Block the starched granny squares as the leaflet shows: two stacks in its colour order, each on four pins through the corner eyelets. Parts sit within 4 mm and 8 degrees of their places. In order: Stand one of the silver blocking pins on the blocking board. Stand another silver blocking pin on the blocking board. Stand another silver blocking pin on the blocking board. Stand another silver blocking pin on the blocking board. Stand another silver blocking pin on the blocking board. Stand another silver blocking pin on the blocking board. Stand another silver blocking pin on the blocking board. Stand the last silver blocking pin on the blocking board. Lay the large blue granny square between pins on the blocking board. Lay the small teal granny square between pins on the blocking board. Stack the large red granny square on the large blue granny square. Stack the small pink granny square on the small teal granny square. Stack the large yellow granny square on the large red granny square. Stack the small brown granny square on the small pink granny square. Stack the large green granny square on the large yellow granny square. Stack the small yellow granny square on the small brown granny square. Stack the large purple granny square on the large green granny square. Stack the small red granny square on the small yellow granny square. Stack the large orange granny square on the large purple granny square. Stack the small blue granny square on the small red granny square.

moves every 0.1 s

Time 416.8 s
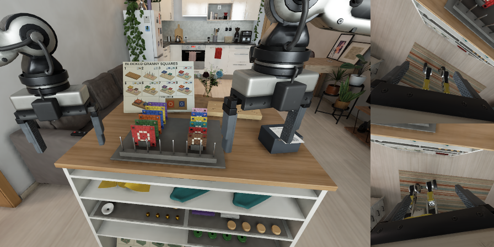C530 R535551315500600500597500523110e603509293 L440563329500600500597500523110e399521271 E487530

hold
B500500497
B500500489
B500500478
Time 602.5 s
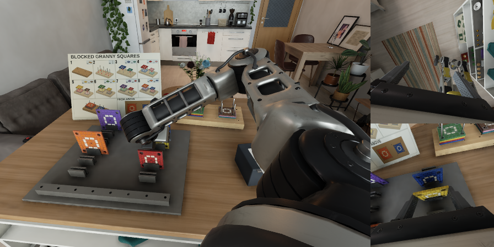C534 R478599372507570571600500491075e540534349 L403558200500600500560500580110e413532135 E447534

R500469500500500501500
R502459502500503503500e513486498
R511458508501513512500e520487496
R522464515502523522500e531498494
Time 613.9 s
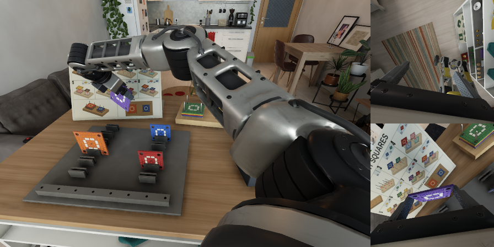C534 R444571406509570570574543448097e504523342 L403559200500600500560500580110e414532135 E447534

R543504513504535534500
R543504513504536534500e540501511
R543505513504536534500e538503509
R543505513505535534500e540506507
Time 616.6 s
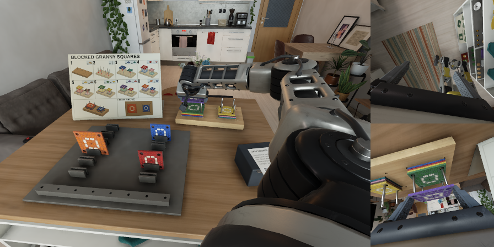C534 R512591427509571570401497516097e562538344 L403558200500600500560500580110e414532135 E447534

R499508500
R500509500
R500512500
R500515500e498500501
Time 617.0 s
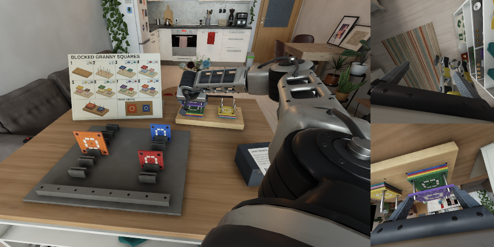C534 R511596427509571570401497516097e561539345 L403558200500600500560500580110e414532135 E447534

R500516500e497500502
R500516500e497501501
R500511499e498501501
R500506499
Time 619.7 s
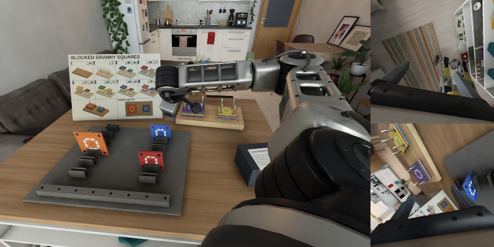C534 R496581393508571570460567437090e562535344 L403559200500600500560500580110e414532135 E447534

R481501459495465464500
R480501459495464464500
R480501459496464465500
R481500459496464465500
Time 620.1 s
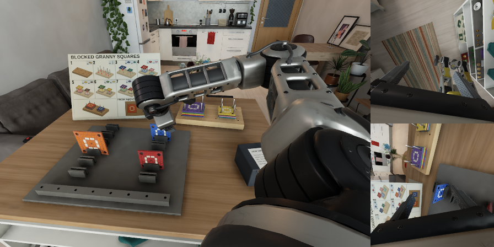C534 R487581373508570571545561434090e552531347 L403558200500600500560500580110e413532135 E447534

R481500459495464464500e466484505
R481502459495464464500e461483503
R481505460496466466500e458484501
R484513465497473473500
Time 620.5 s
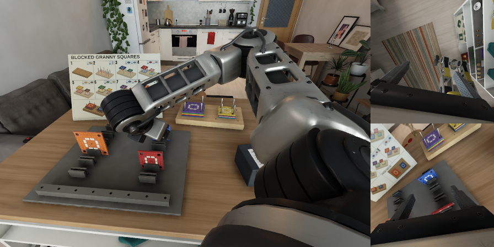C534 R479581357508571570591524466090e536524348 L403559200500600500560500580110e414532135 E447534

R487520473498481481500
R493522485498490490500
R497519495499497497500
R500511500
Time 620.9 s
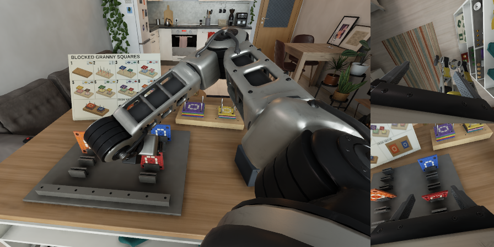C534 R475590347508570570599500489090e525525348 L403559200500600500560500580110e414532135 E447534

hold
hold
hold
hold
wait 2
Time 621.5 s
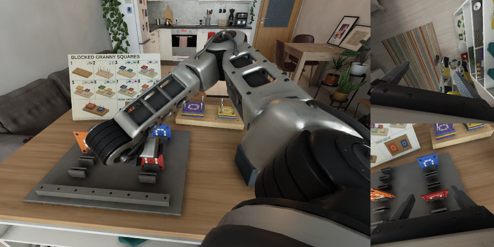C534 R475591347508571570599500489090e525526348 L403559200500600500560500580110e414532135 E447534

R500505500
R501511500500499500500
R501517499
R501519499
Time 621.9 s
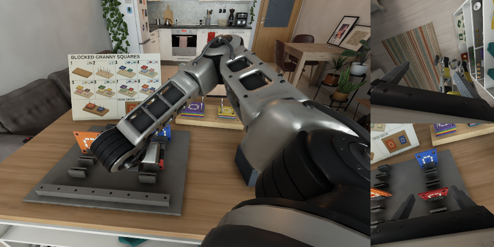C534 R475597347507571570599500489090e524528348 L403559200500600500560500580110e414532135 E447534

R500517500
R500512500
R500506500
R500502500
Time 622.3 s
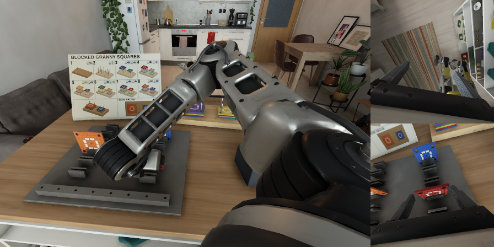C534 R475601347507571570599500490090e522531349 L403559200500600500560500580110e414532135 E447534

hold
R500500500500500500460
R500500500500500500460
R500500500500500500460
R500500500499499500490
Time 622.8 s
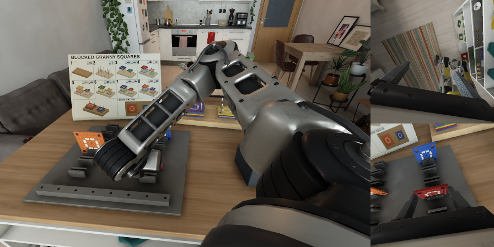C534 R475601347507571571599500489075e522531349 L403559200500600500560500580110e414532135 E447534

R500500500499499500490
R500500500500500500490
hold
hold
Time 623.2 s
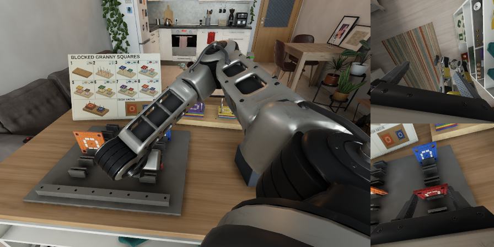C534 R475601347507571570600500490075e522531349 L403559200500600500560500580110e414532135 E447534

hold
hold
R500493500
R500484500
R500472500
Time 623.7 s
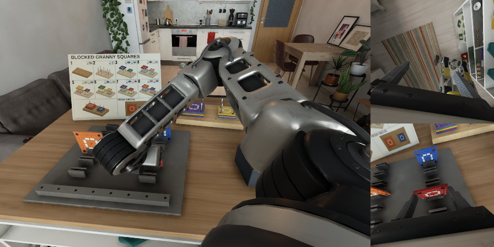C534 R475598347507571570600500490075e524529349 L403559200500600500560500580110e414532135 E447534

R501463502500502501500
R508459508501508507500
R517462517502515514500
R527474527503524523500
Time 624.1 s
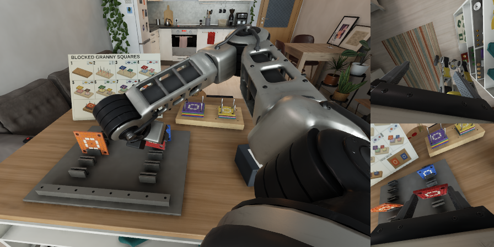C534 R480579352507571570595516474075e535524348 L403559200500600500560500580110e414532135 E447534

R534486534503531530500
R537495538504534533500
R538499538504535533500
R538500538504535533500
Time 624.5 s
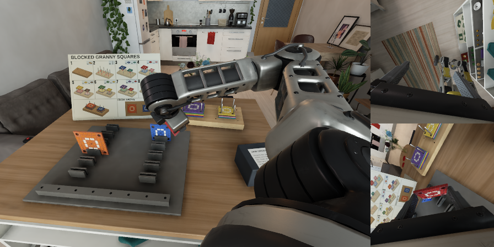C534 R496577368508571569552557436075e560532345 L403559200500600500560500580110e414532135 E447534

R537499538505535533500
R537500537505535533500
R538500537505535533500
R538500538505534533500e528517478
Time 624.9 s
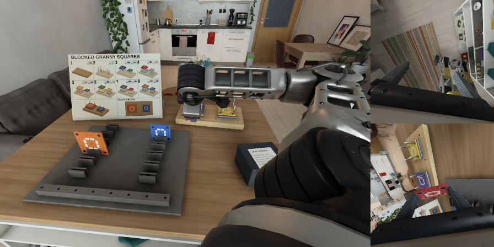C534 R513577385510571570480570431075e577540336 L403559200500600500560500580110e414532135 E447534

R537500538505534533500e521519481
R537500538505535533500e517516484
R537500537505535533500e514511486
R538500537505534533500e509512489
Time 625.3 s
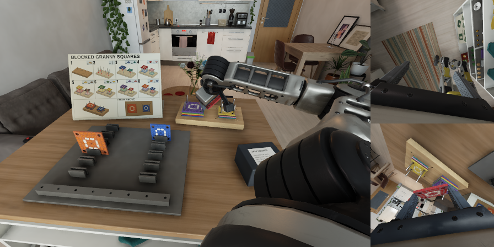C534 R530577402510571569420547464075e585547328 L403558200500600500560500580110e414532135 E447534

R537499538506534533500
R537503538506533532500
R536507536505531529500
R531516530504521520500
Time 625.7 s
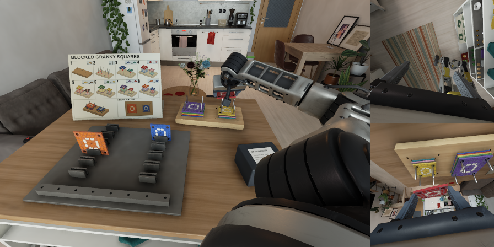C534 R544579416511571569401509506075e587550326 L403559200500600500560500580110e414532135 E447534

R522524523502511510500e499504500
R512524513501504504500
R503517505
R500509500
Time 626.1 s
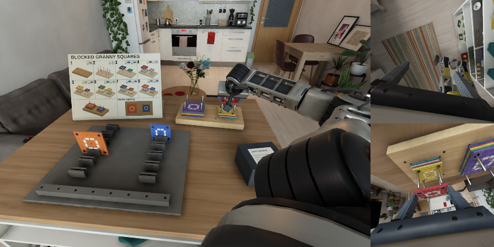C534 R551588423511571570401499516075e587551326 L403558200500600500560500580110e414532135 E447534

R499503499500500499500
hold
hold
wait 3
R500500500501500500500
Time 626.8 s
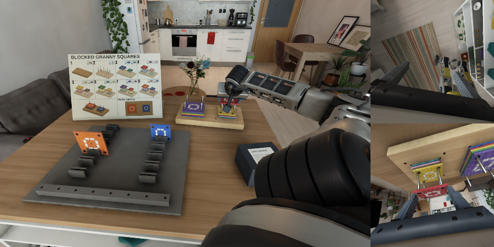C534 R550589423512570570401500516075e587551326 L403558200500600500560500580110e414532135 E447534

R500500499502500500500
R501503499
R501506500
R500508500e500495501
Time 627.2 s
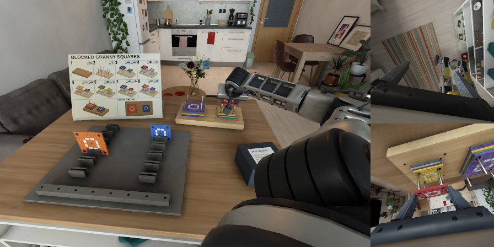C534 R550590422512569571401500516075e587551325 L403558200500600500560500580110e414532135 E447534

R500508500e500492502
R500512500e500492502
R500517500e498493504
R500519500e497492505
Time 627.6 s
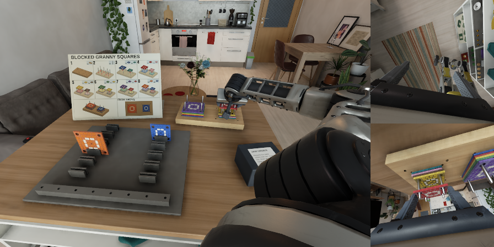C534 R550596423512569571401500517075e587548326 L403558200500600500560500580110e414532135 E447534

R500518500e498492503
R500512500
R500507500
hold
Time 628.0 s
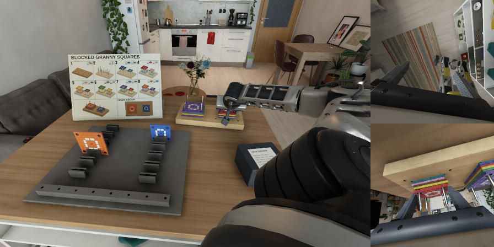C534 R550602423512569571401500516075e586546328 L403559200500600500560500580110e414532135 E447534

hold
hold
R500500500500500500515
hold
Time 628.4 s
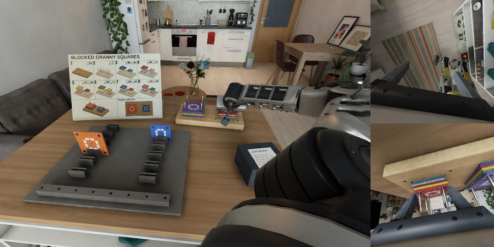C534 R550602423512569571401500516090e586546328 L403559200500600500560500580110e414532135 E447534

hold
hold
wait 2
R500493499
R500484498
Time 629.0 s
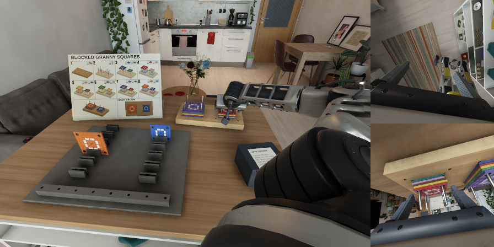C534 R550600422512569571401500516090e586546327 L403559200500600500560500580110e414532135 E447534

R499471496
R496462494500499499500
R484462490499496495500
R470469485498491490500
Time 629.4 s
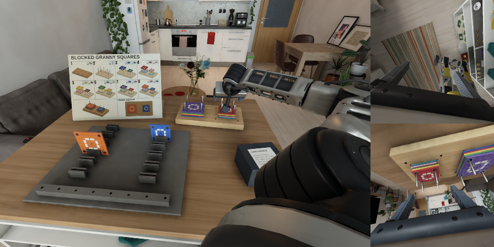C534 R545584419512569571401505512090e588546326 L403559200500600500560500580110e413532135 E447534

R456481480497482482500
R448492477496474474500
R445498476495470470500
R445499477495469469500
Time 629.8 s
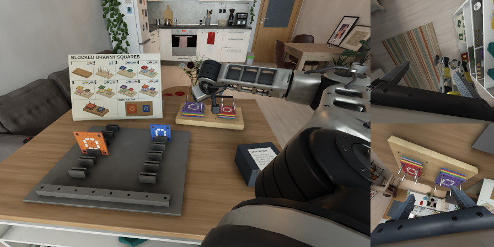C534 R523581408511569571414542472090e581541333 L403559200500600500560500580110e414532135 E447534

R445500477495469469500
R444500476495469470500
R444501476495469470500
R445501476495469469520e456484520 Le501500500
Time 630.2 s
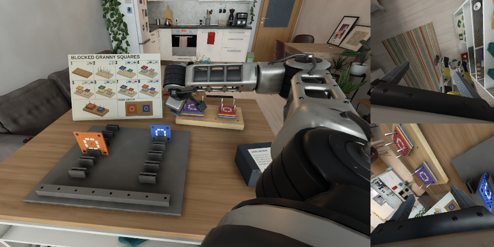C534 R502581399510569571455567441090e566537342 L403559200500600500560500580110e414532135 E447534

R446500476495470469500
R446498477496470470500
R445501475495469470500
R445501476495469470500
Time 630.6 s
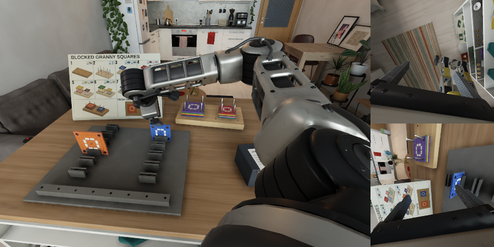C534 R477581389509570571520569430110e543529349 L403558200500600500560500580110e414532135 E447534

R445500476496469470500
R444500476496468470500e443486495
R445500476496468469500e441485489
R445499476496469470500e443490485
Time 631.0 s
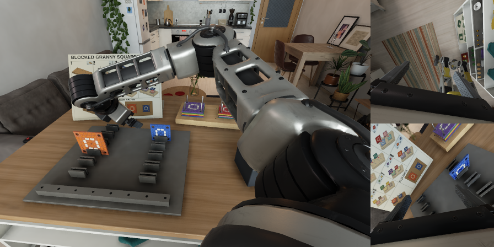C534 R453581378508570571577541450110e518524347 L403559200500600500560500580110e414532135 E447534

R445499476496470471500
R446501476496472473500
R450505478498479481500
R457508481499487489500
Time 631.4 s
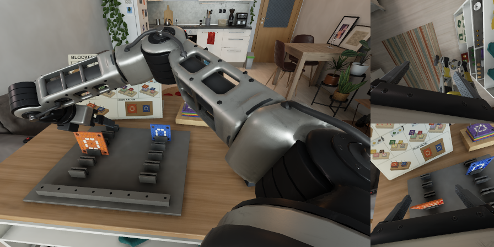C534 R428582367508571570599503487110e495523337 L403559200500600500560500580110e414532135 E447534

R472511488499494495500
R486511494
R496507499
hold
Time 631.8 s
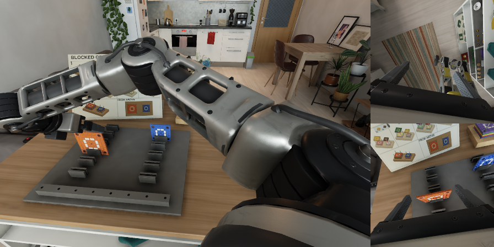C534 R422586364507571570599500490110e487527332 L403559200500600500560500580110e414532135 E447534

hold
R500500500
hold
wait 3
R501506500
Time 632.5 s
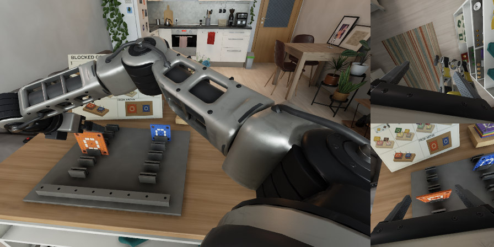C534 R422586364507571570599500490110e487527332 L403559200500600500560500580110e414532135 E447534

R501512501500499500500
R501516501
R500518501
R500517500
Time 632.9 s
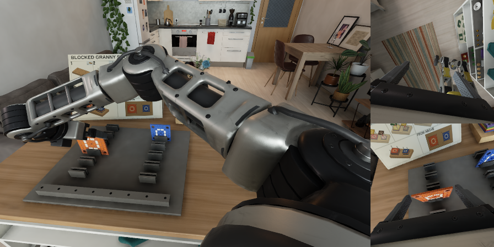C534 R422593365507571570600500491110e487530333 L403559200500600500560500580110e414532135 E447534

R500513500
R500507500
hold
hold
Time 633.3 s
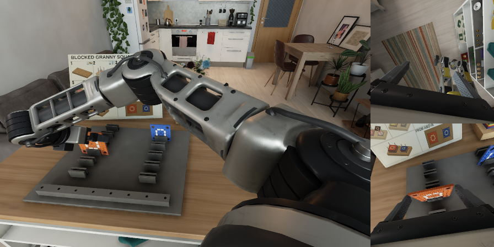C534 R422596365507571570600500491110e486532332 L403559200500600500560500580110e414532135 E447534

R500500500500500500460
R500500500500500500460
R500500500500500500460
R500499500500500500490
R500499500500500500490
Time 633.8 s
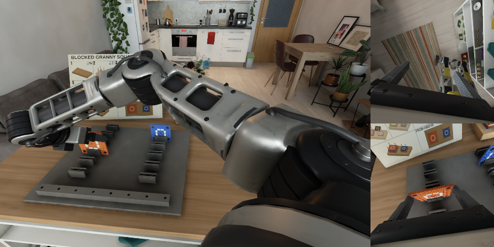C534 R422596365507571570600500491097e486532332 L403559200500600500560500580110e414532135 E447534

R500500500500500500490
hold
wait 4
R500492500
R500483500
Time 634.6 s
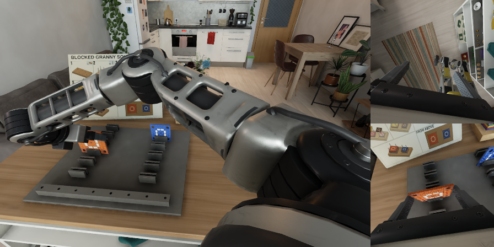C534 R422595365507571570600500491097e486531332 L403559200500600500560500580110e414532135 E447534

R500470500
R501460501
R507455505501503503500
R515457510501508508500
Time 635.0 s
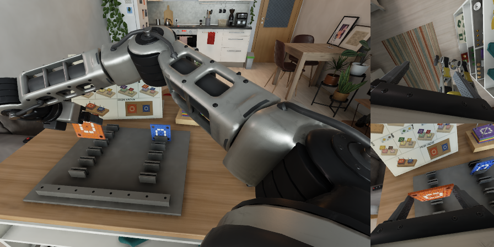C534 R424576366506570571599504488097e490523334 L403559200500600500560500580110e414532135 E447534

R528471520502518517500
R540486528503529527500
R545497532503534532500
R546502532503536534500
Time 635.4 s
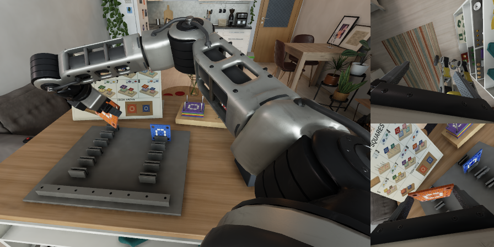C534 R439570376507571571581537455097e506520342 L403559200500600500560500580110e414532135 E447534

R546504531504536535500
R545505531504536534500
R545505532504537534500
R545504532505537534500e542510506
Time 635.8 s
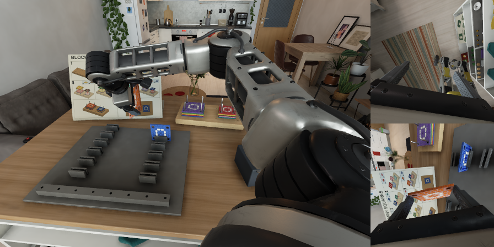C534 R461573392509571570508570429097e525525348 L403559200500600500560500580110e414532135 E447534

R545504531505536534500e541509503
R545504531505536535500
R545504531505536535500
R546505531505536534500
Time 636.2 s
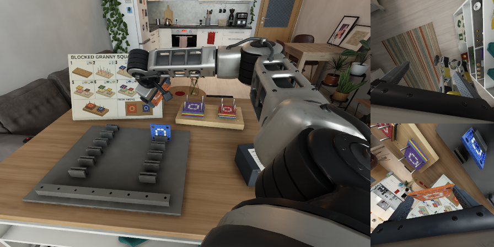C534 R481574406510571570437559449097e543530349 L403558200500600500560500580110e414532135 E447534

R546505531506536534500
R545505532506536534500
R545506532506535534500
R544510530505533531500
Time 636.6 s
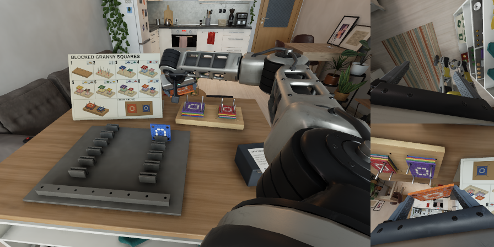C534 R499576418512571570403524492097e556535346 L403558200500600500560500580110e414532135 E447534

R537519525504524522500
R528527520503513513500
R516526511501505505500
R506519503500501501500
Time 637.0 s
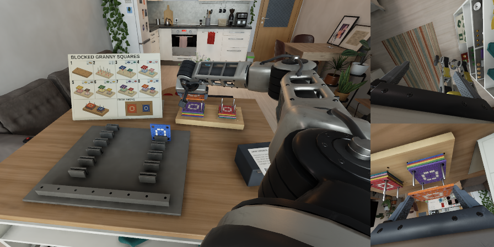C534 R512587427512571569401501517097e561538344 L403558200500600500560500580110e414532135 E447534

R500510500
R499503500500500500500
hold
hold
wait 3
